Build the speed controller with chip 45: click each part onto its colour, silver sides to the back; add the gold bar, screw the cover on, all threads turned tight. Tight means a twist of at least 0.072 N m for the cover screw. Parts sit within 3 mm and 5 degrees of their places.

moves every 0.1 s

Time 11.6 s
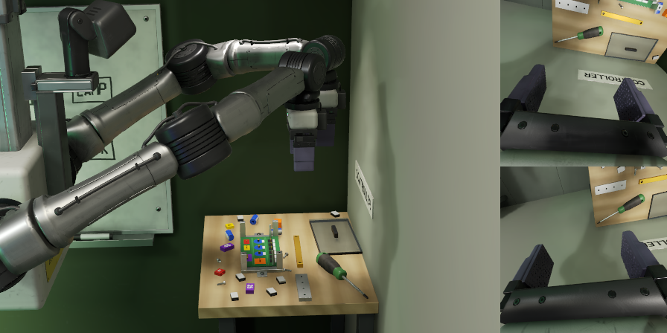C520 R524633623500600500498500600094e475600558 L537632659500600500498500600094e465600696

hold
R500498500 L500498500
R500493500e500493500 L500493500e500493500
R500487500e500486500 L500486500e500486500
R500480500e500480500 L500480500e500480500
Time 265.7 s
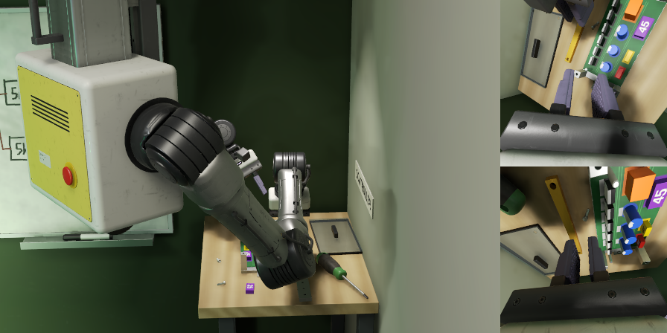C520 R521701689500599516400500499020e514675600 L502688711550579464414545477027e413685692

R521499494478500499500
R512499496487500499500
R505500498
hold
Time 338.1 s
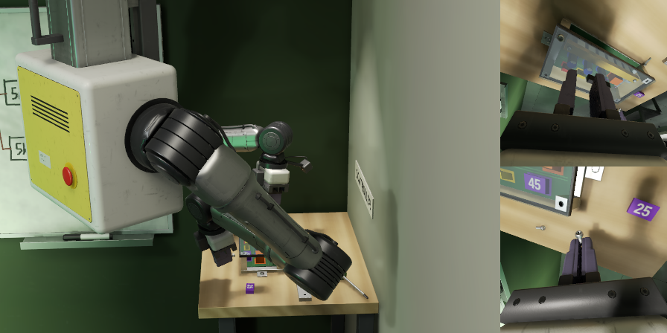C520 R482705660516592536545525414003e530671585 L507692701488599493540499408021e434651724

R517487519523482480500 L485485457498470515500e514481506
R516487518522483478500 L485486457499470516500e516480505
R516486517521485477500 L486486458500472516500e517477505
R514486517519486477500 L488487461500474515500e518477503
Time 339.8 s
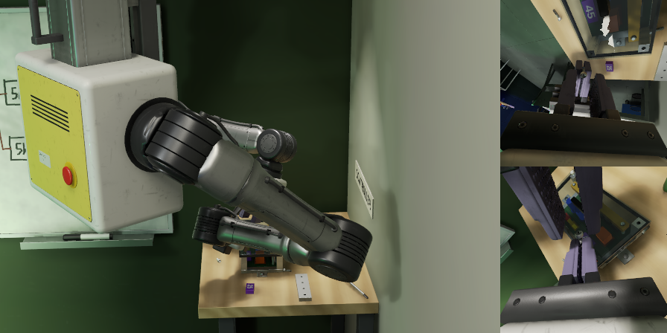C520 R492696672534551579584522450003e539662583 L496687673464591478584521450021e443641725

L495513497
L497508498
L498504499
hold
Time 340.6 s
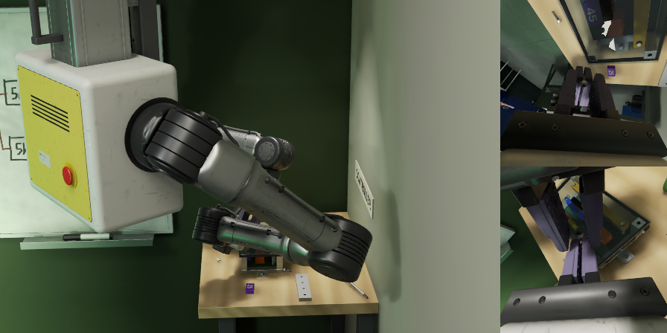C520 R492696672534551579584522450003e539662583 L495690673463591479584522450016e442643725

hold
hold
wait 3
R500500500500500500513
hold
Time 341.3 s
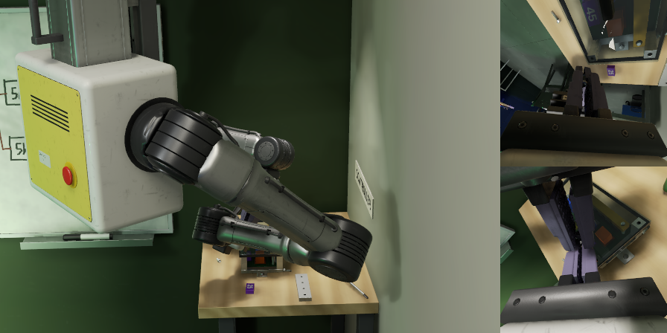C520 R492696672534551579584522450003e539662583 L495690673464591479584522450008e441643725

hold
hold
hold
hold
R499499498 L501498500
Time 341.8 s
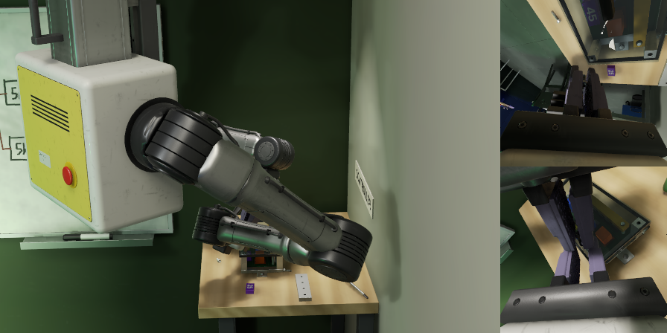C520 R492696672534551579584522450016e539662583 L495690673464591479584522450008e441643725

R498496495 L502496501
R493494488 L503493501501499499500
R487493480 L503492501503496498500
R477497472 L501495499507491495500
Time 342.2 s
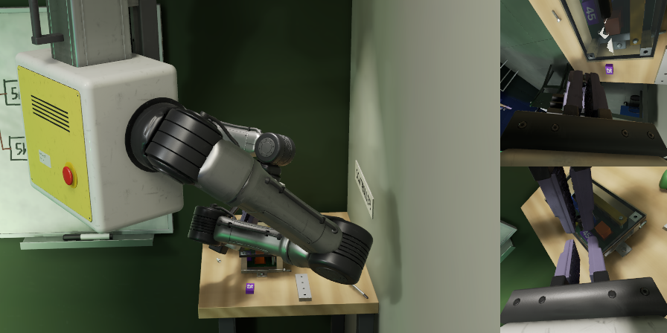C520 R490694667534551579584522450016e539663581 L496688673465592480585522452008e442642725

R467503467 L498502496511486492500
R458510464 L495508493514481489500
R454513463 L493511491515477487500
R454514464 L494512492513477486500
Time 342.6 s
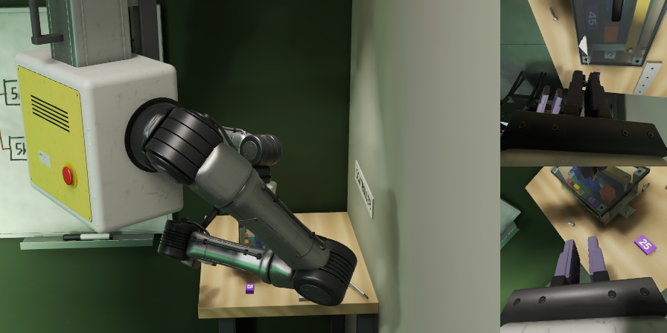C520 R474697653534551579584522450016e530673578 L494690671484598490597514479008e438644726

R455513464e468525495 L495513493511480487500
R462511470 L496514495508486491500
R473508478e477517492 L498515497504492495500
R485505488e484512489 L500513499502496497500
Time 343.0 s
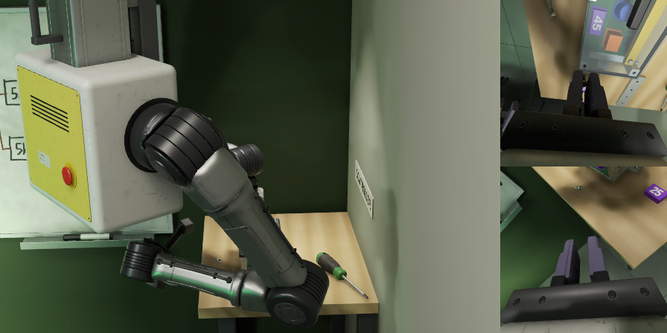C520 R457701641534551579584522450016e518682575 L492696669499600500600501501008e434648726

R494503495e492506493 L501510500
Re498501497 L500506501
hold
L500500500
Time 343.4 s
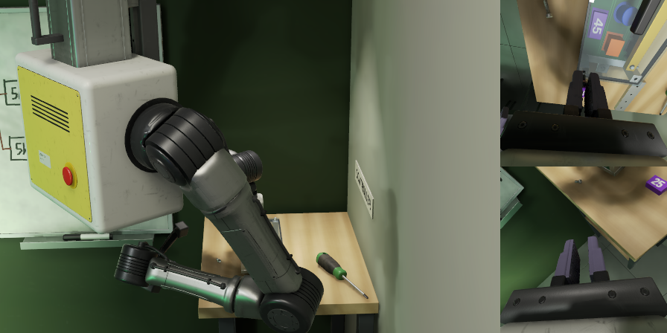C520 R456702640534551579584522450016e516683573 L492699669500600501600500503008e433649725

R500500500
hold
L500500500
L500502500
L500503500
L501505500
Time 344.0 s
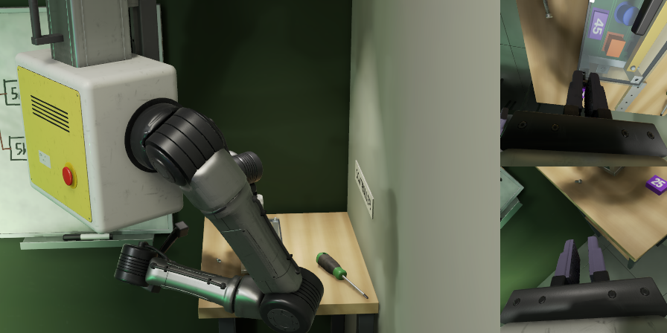C520 R456702640534551579584522450016e516683573 L493700669500600501600500503008e433650725

L501505500
L500506499
L500506500
L500505500
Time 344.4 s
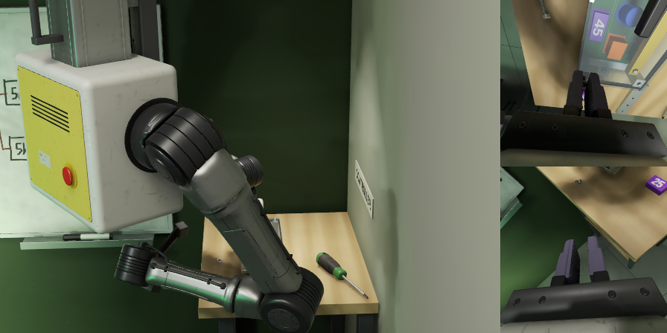C520 R456702640534551579584522450016e516683573 L493702669500600500600500503008e433651724

L500503500
hold
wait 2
L500501500
L500502500
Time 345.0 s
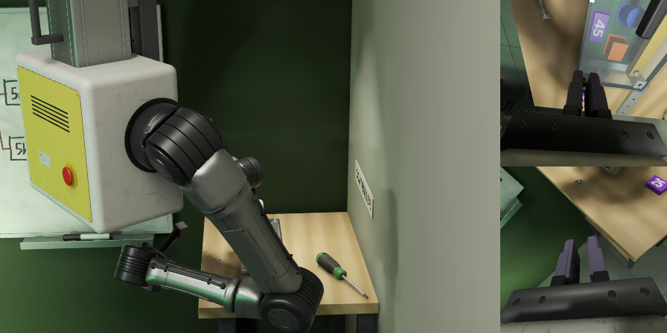C520 R456702640534551579584522450016e516683573 L493703669500600501600500503008e433651724

L500503500
L500503500500503500500
L500502500499521500500
L500501500499540500500
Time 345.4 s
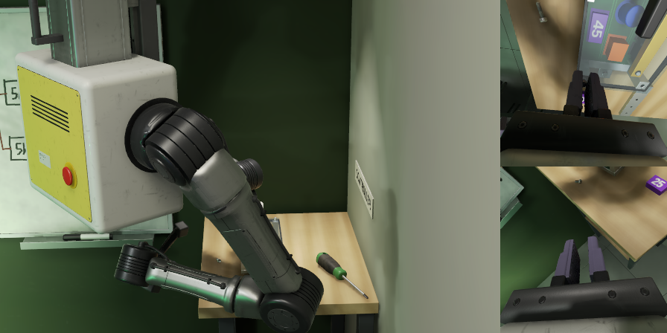C520 R456702640534551579584522450016e516683573 L493704669500600500600500491008e433650724

L500501500500550500500
L500501500500551500500
L501501500500552500500
L501501500500552500500
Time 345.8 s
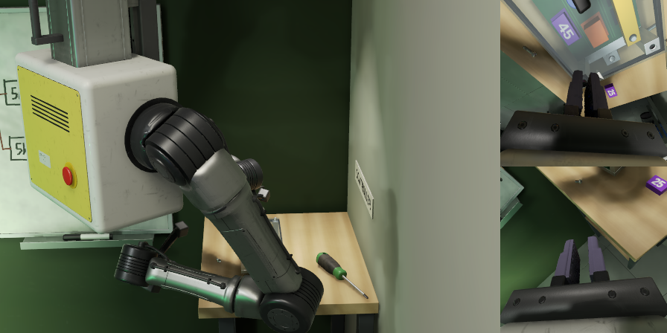C520 R456702640534551579584522450016e516683573 L492704669500600500569500427008e437644727

L501501500500552500500
L501500499500552500500
L501500499500552500500
L501500499499552500500
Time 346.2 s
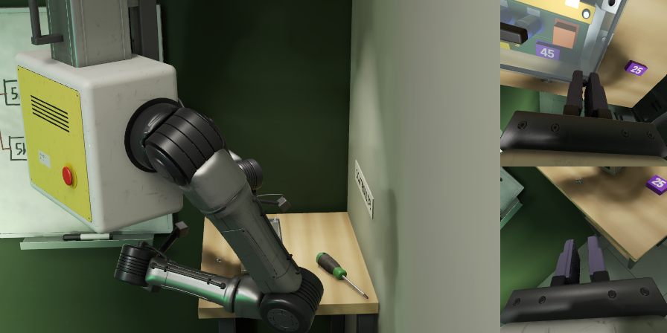C520 R456702640534551579584522450016e516683573 L492704669499600501502501400008e441637728

L501500499499552500500
L501500499499549499500
L501500499499531499500
L501500498500512500500
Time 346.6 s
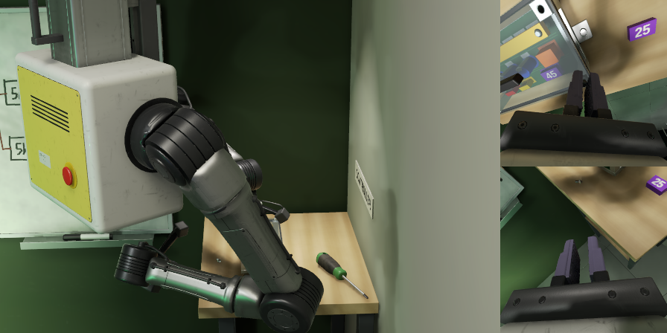C520 R456702640534551579584522450016e516683573 L492704669500600500442500419008e444631729

L501500498500502500500
hold
L501500498499500500510
L501500498499499500507
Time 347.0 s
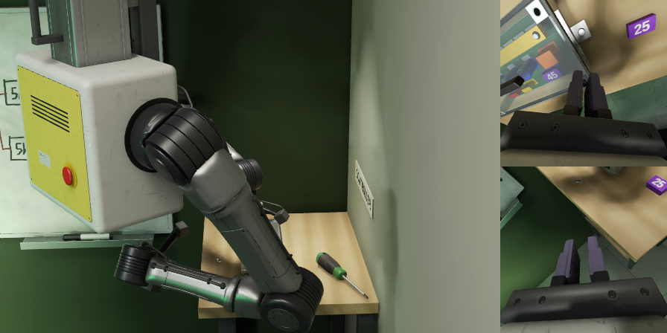C520 R456702640534551579584522450016e516683573 L492704669499600500440500420008e445631729

hold
hold
L500500501
hold
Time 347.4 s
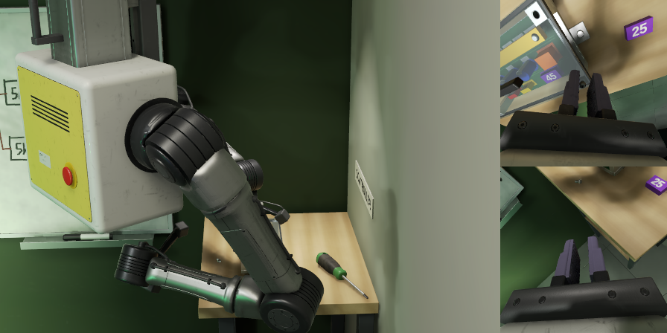C520 R456702640534551579584522450016e516683573 L493704668499600500441499420015e444631729

L500501501500497500500
L500501500500478500500
L500500500500457500500
L500500500500446500500
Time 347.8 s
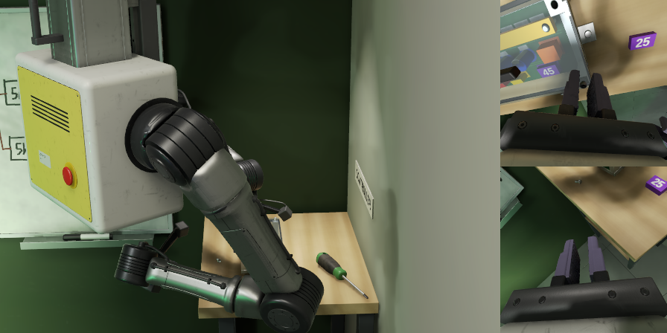C520 R456702640534551579584522450016e516683573 L493704669500600499467499406015e443634729

L500500500501444500500
L500501500501443500500
L500500500500443500500
L499500500500444500500e491515496
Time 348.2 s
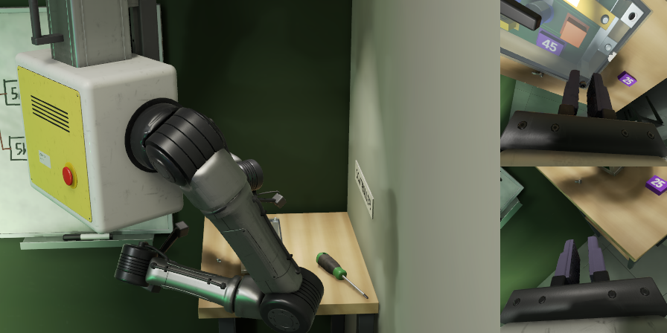C520 R456702640534551579584522450016e516683573 L493704669500600500545500411015e438641727

L500500500500444500500
L500500500500444500500
L500501500500443501500
L500500499500443501500
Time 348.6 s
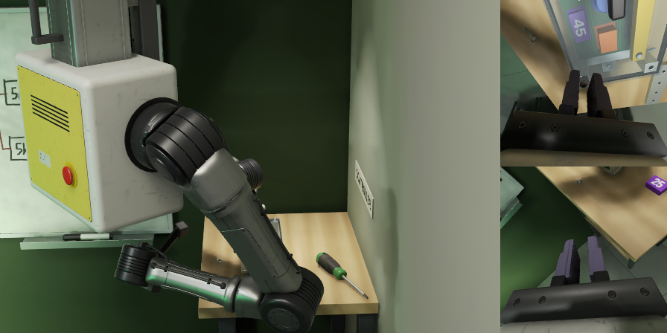C520 R456702640534551579584522450016e516683573 L493704669500600499596500471015e434648725

L500500499501444500500
L500500500501444500500
L500501500500444500500
L500501500500444500500
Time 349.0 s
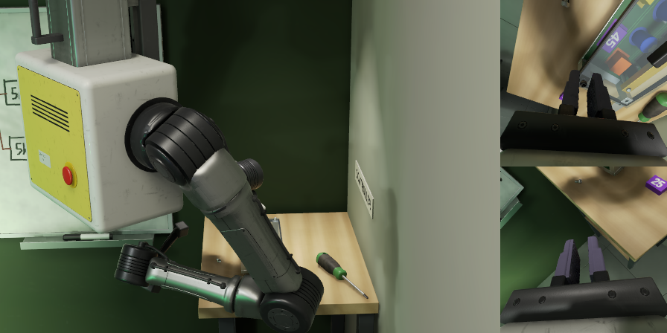C520 R456702640534551579584522450016e516683573 L493704669500600500587500549015e430656722

L500500500500443500500
L500500500500443501500
L500500500500444501500e493518487
L500500500501444500500
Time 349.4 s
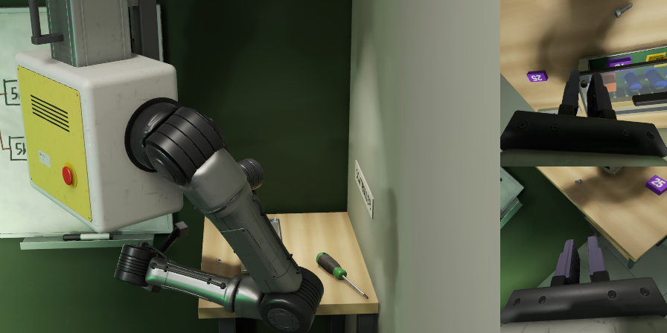C520 R456702639534551579584522450016e516683573 L493704669499600499525501597015e426664716

L500500500501444500500
L500500499500444500500
L500501500500444500500e494514487
L500500500500444500500e497506493
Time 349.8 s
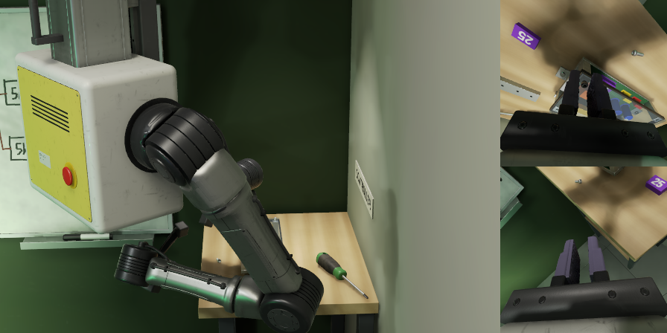C520 R456702639534551579584522450016e516683573 L493704668500600499447500585015e423672710

L500500501501444500500e499502497
L500500500501444500500e500500499
L500501499500443500500e501500501
L500500500500443500500e500501499
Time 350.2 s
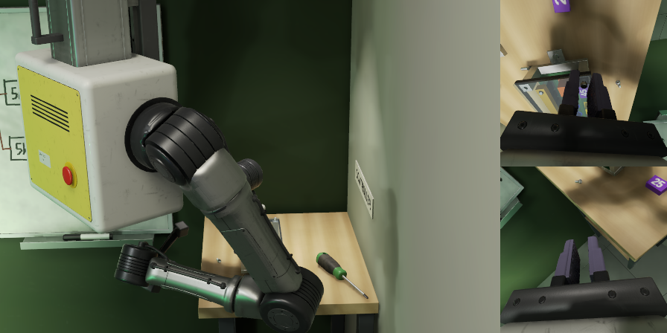C520 R456702639534551579584522450016e516683573 L493704669500600500402500521015e423672709

L500500501500448500485e500501500
L500499500500472500500
L500500500500500500500
L500500500500528500500
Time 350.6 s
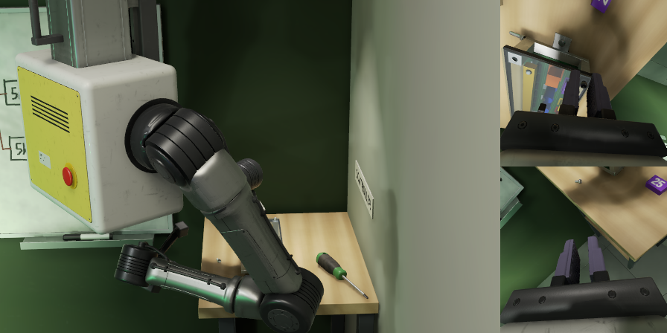C520 R456702639534551579584522450016e516683573 L493704669500600500402500480009e423672709

L500500500500546500500e507481518
L500500500500554500500
L500500500500556500500
L501500500499556500500
